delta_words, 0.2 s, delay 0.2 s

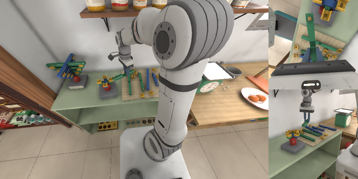R -54 421 491, 0 100 1, -55 -1 84, 19. Base. Camera 610, 0 78 62, 100 0 0

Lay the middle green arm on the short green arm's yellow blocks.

R left 101 up 8 near 13 cw 16 tipleft 1 close 19
